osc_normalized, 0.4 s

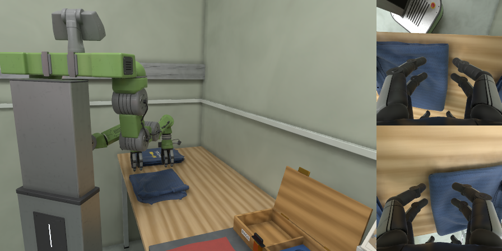R 561 -174 78, -12 -8 -99, -81 -56 15, 51, tips 19 -34 147, 18 33 147, -18 33 147, -18 -33 147. L 449 -25 78, -11 -8 -99, 79 60 -14, 51, tips 18 34 147, 18 -34 147, -18 -33 147, -18 34 147. Base. Camera -827 -699 650, 94 27 -22, 28 -96 2

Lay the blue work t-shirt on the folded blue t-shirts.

[0.004, 0.002, -0.006, 0.000, -0.003, 0.015, 0.19, 0.000, 0.000, 0.000, 0.000, 0.000, 0.000, 0.000, 0.000, 0.000, 0.000, 0.000, 0.000, 0.006, -0.001, -0.006, 0.000, 0.000, 0.000, 0.19, 0.000, 0.000, 0.000, 0.000, 0.000, 0.000, 0.000, 0.000, 0.000, 0.000, 0.000, 0.000, 0.000, 0.000, 0.000]
